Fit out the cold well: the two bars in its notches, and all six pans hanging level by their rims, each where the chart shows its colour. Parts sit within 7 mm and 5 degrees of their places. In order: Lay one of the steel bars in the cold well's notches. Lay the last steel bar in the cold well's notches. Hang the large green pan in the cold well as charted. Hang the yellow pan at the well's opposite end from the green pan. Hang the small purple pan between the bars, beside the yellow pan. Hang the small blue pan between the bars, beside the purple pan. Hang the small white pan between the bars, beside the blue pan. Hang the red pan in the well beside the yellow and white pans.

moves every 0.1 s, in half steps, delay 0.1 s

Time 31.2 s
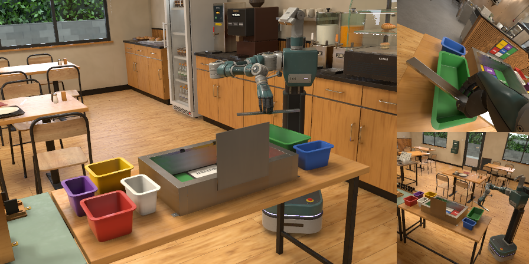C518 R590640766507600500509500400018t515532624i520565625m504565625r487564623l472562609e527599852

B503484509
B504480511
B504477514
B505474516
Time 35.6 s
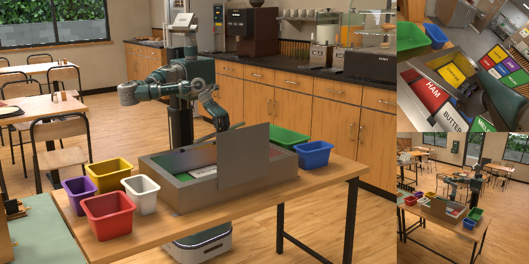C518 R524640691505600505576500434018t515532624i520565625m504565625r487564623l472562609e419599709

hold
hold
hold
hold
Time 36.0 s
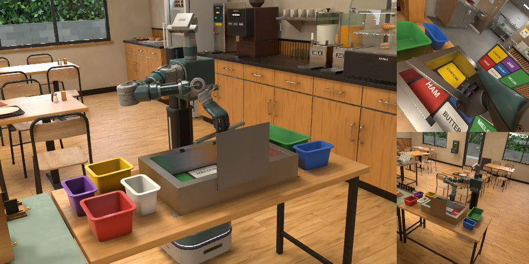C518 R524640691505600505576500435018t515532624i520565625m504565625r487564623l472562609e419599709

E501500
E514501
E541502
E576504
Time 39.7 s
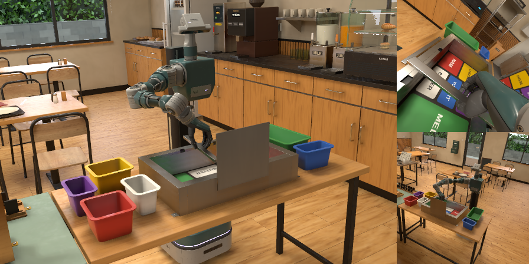C518 R499646652499600500587501549018t516533623i520565625m504565625r488563623l472562609e430601704

R497524501497486501500
R501514503497492501500
R501506503
hold
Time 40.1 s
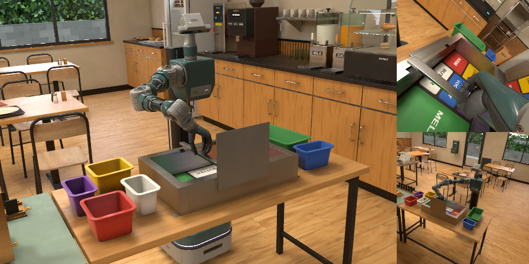C518 R498651652498600498582502557018t516533623i520566625m504565625r488563623l472562609e435603703

hold
R501498503500500500500
hold
hold
hold
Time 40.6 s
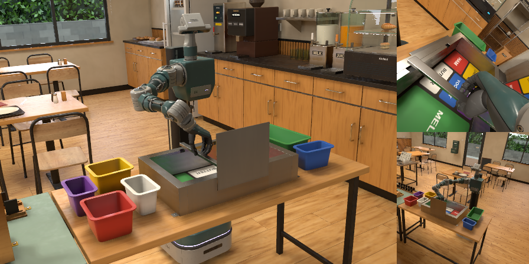C518 R498651652498600498582502557018t516533623i520566625m504565625r488563623l472562609e435603703

hold
hold
R500496504
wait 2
R500498504
hold
R501500503498500499500
R502504501496498498500t499512496r500498499
R503510499495498497500
R503512499493498497500
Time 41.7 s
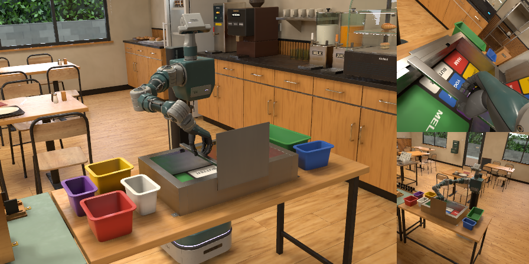C518 R499651651499600497582503557018t516533623i520566625m504565625r488563623l472562609e435604703

R501512498493500497500
R495510497495500497500
R490510498
R487506498
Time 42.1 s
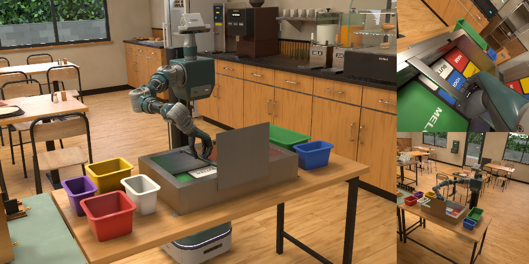C518 R498655650501600493582503557018t515533623i520566625m504565625r487563623l472562609e433605704

R492504503502500501500
R497502507505502504500
R502504510506502505500
R503504508506502505500
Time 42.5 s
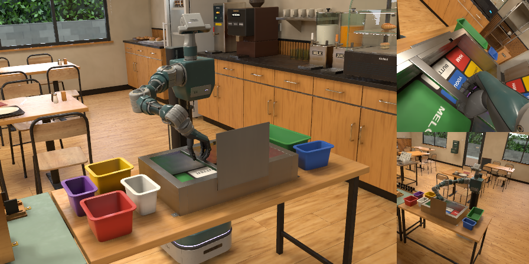C518 R497656650500600494582503557018t516533623i520566625m503565625r487563623l472562609e433605704

R504504506507500503500
R506502507505498503500
R506500510502496501500
R505500509500494500500
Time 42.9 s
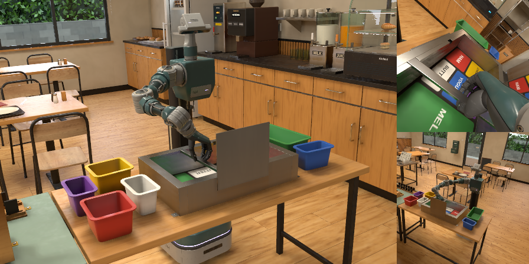C518 R498657651497600499582503557018t515533623i520566625m503565625r487563623l472562609e436606703

R505500509500494500500
R507500508502494501500
R506500507499498502500
R501500503498504499500e501496498
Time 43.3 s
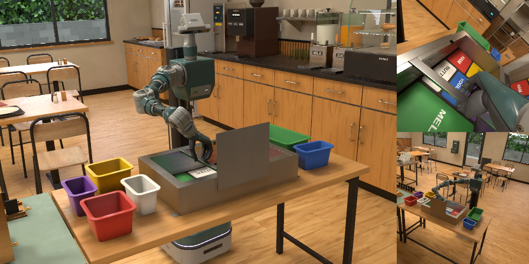C518 R498658651497600499580503560018t515532623i520565625m503564625r488563622l472562609e438606703

R496502500498506499500
R497504501
R499504502
hold
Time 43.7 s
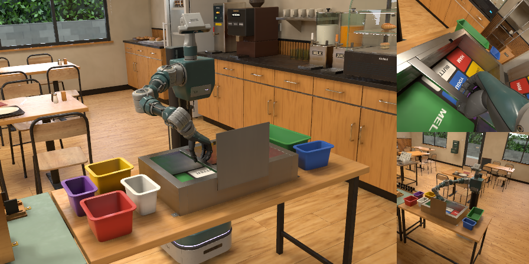C518 R498658651497600499582503557018t515532623i520565625m504564625r488563622l472562609e437605703

R501498503
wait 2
R501500503t500506498i500497499m500499499r500499500
R501502503502500501500t501500500i500499500m500499500r500499500
Rt500499500i500501500m500501500r500501500l500501500
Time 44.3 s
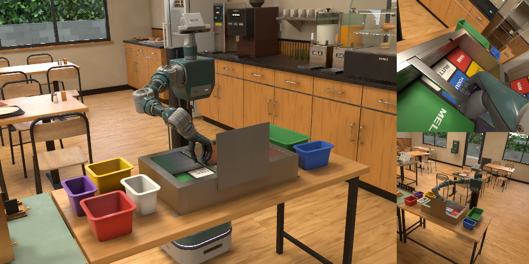C518 R498659651497600499582503558018t515532623i520566625m503565625r487563623l472562609e437606703

R501498503t500499500i500502500m500502500r500502500l500502500
Rt500498500i500503500m500503500r500503500l500503500
R501496503t500498500i500503500m500503500r500504500l500504500
Rt500497500i500503500m500503500r500504500l500504500
Rt500495500i500501500m500503500r500507499l500508500
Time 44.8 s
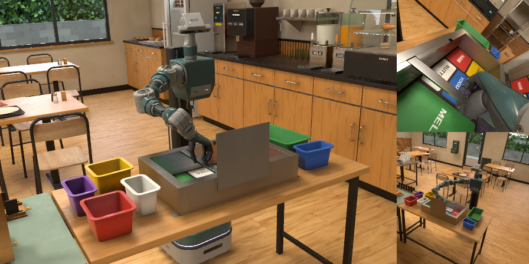C518 R498659651497600500582503558024t515529624i520568625m503567625r487566623l472565610e438606703

Ri500501500r500505499
Rr500503499
R498496504t500498501r500500499
R498480504r500499500
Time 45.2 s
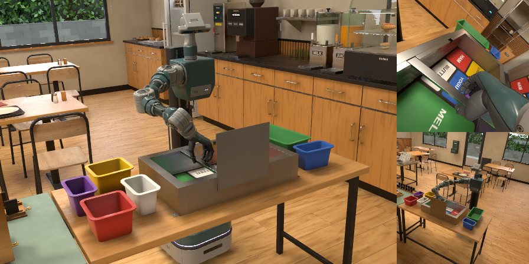C518 R498659650497600500582503558030t515525624i520570625m503570625r487572622l472572610e438606703

R500462504i501500500
R501450503
R501448503
R501448503
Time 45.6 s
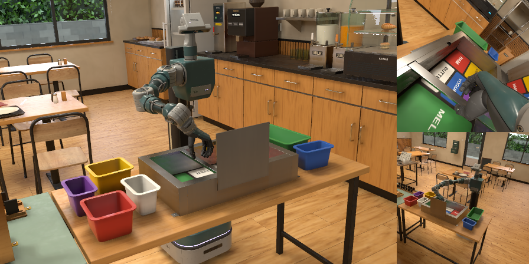C518 R498653651497600499582503558032t515523625i521570625m503570625r487571622l472573610e438604703

R500454504
R500470504
hold
hold
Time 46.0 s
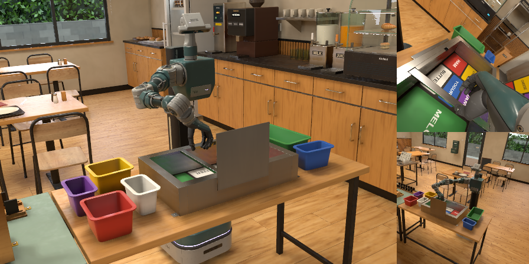C518 R498644651497600499582503558032t515523625i521570625m503570625r487571622l472573610e437600702

hold
R503498504
hold
B495493497
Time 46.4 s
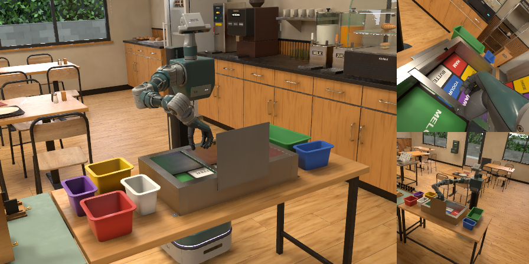C518 R498644651497600500582503558032t515523625i521570625m503570625r487571622l472573610e438600702

B488482492
B479471487
B475465485
B475465485
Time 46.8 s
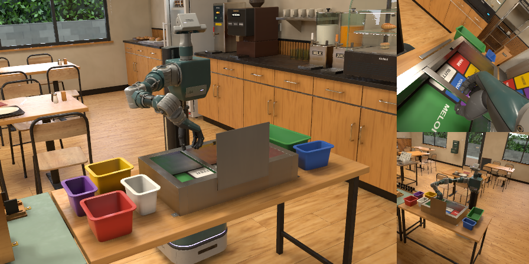C518 R484644650497600500583503556032t515523625i521570625m503570625r487571622l472573610e428600703

B480471488
B488484493
hold
hold
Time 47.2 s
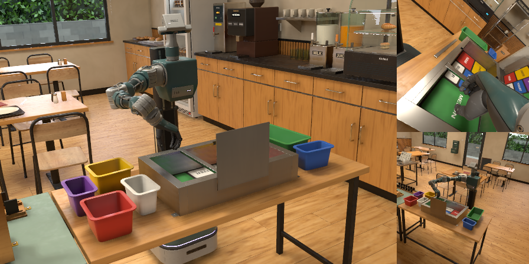C518 R465644651497600500585502553032t515523625i521570625m503570625r487571622l472573610e409600706

hold
hold
hold
hold
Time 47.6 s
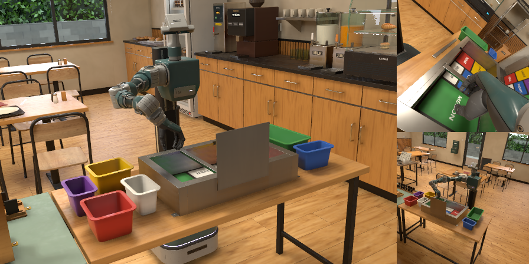C518 R468644651497600500585503553032t515523625i521570625m503570625r487571622l472573610e411600706

hold
hold
R511498522500508500500
R520498541500518500500
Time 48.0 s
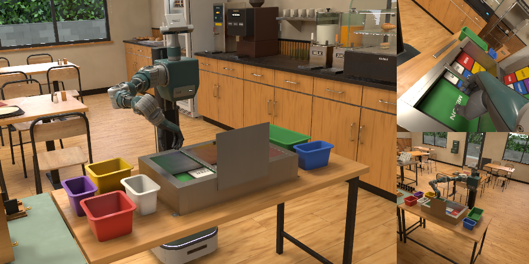C518 R468644651497600500585503553032t515523625i521570625m503570625r487571622l472573610e410600706

R528498559500528500500
R535500568498534499500
R540500577498538499500
R543500580500538500500
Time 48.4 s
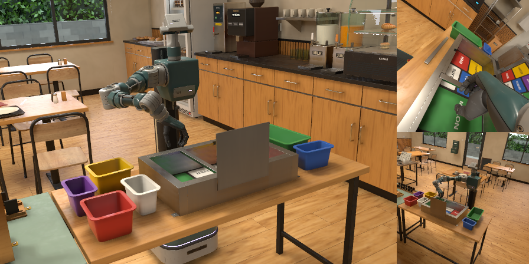C518 R474644663497600500594503534032t515523625i521570625m503570625r487571622l472573610e399602710

R545498581501540498500
R545500581501540498500e464490520
R544500583501540498500
R542498582501538498500
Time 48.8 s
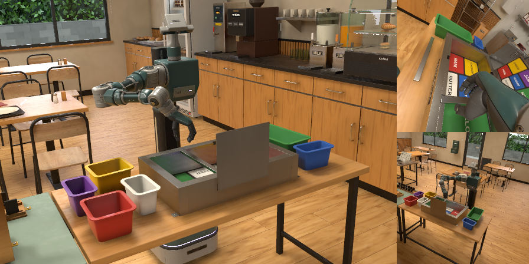C518 R482644677498600501599502511032t515523625i521570625m503570625r487571622l472573610e389601715

R542498582499540497500
R543500580498540499500
R543500580500540500500
R543498580500540500500
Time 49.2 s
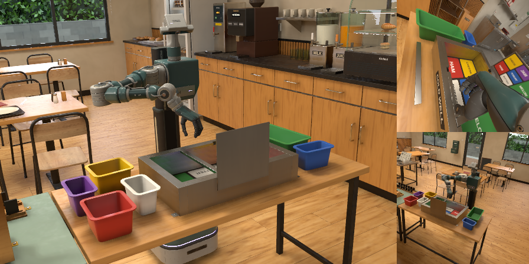C518 R491644695499600501598501480032t515523625i521570625m503570625r487571622l472573610e387600716

R543498580501540498500
R543498580501540498500e547502476
R543500580501542498500e562500469
R543498580498542499500e575508464
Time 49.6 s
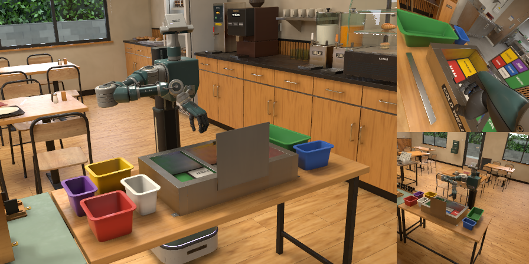C518 R500644712500600502589501454032t515523625i521570625m503570625r487571622l472573610e393601713

R543498580500540500500e595512463
R543498580501540498500e611514468
R542502578499540497500e624514473
R541506573499536497500e630516484
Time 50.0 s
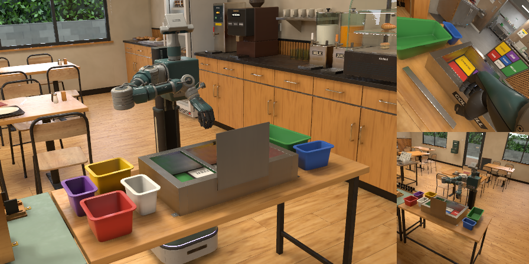C518 R509644728502600502572500431032t515523625i521570625m503570625r487571622l472573610e413602705

R536522560500530500500e612520492
R529542544500524500500
R521568522500516500500
R517586505500508500500
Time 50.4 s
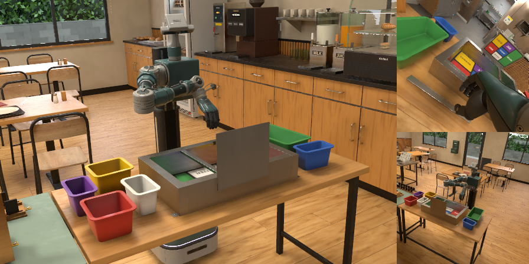C518 R516650739503600501557499418032t515523625i521570625m503570625r487571622l472573610e436607703

R512598492
R508596490e487544512
R506578492500500500500e485534509
R505556493e491522507
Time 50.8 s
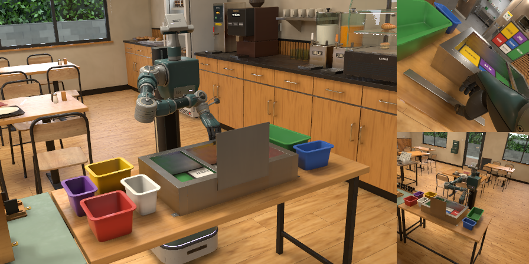C518 R518670737503600501555500417032t515523625i521570625m503570625r487571622l472573610e437618706

R503534497
R503520499
R502508501
R502504501
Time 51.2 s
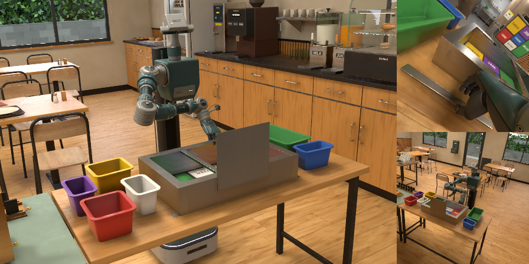C518 R519677736503600501555500416032t515523625i521570625m503570625r487571622l472573610e436621707

hold
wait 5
R502500501
hold
hold
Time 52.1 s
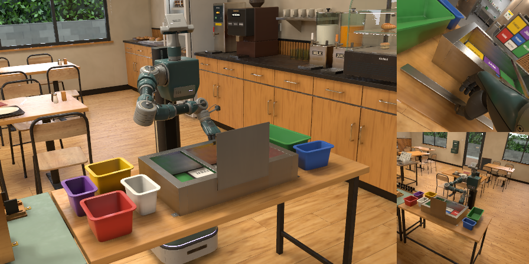C518 R519677736503600501555500417032t515523625i521570625m503570625r487571622l472573610e436622707

hold
R504512506501500498500
R510524508502500496500
R511532509502498496500
R510532508502498496500t500502500i500499501m501498501r500498500l500498500
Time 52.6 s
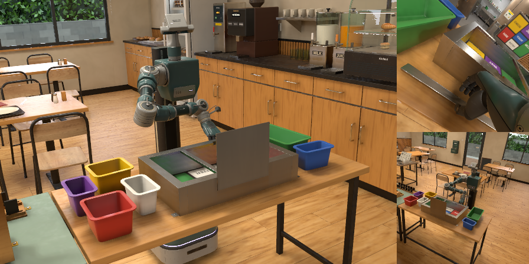C518 R520679736504600502555499416032t515523625i521570625m503570625r487571622l472573610e436623707

R504528506t501505499i499500500m501500500
R502520505t501509498i499497500m500499500r500495500l500495500
R501510503t500505500i500496500m500496500
Ri500496500r500495500l500494500
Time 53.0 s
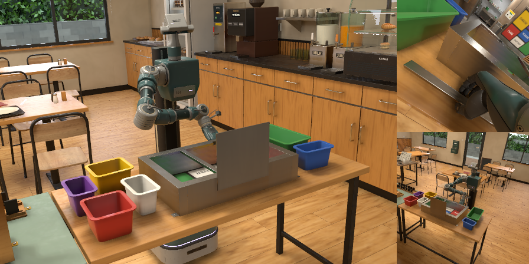C518 R521685737505600503556499417027t515528624i521569625m504569625r487569622l472571610e436627709

R498502504t500496501i500495500m500496500r500495500l501494500
Rt500496500i500495500m500495500r500495500l501494500
Ri500495500m500495500r500495500l500494500
Ri500495500r500494500l500494500
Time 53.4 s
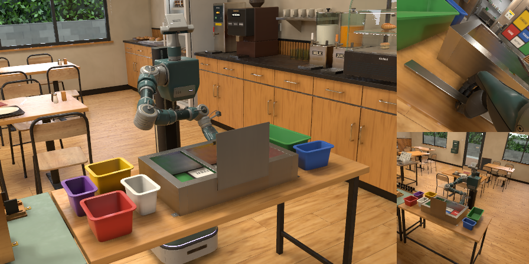C518 R521685737506600502556499417022t515527624i521564626m504565625r487563622l473564610e436627709

Ri500499500m500496500r500494500l500494500
Rm500496500r500497500l500494500
Rm500496500r500500499l500495500
Rm500496500
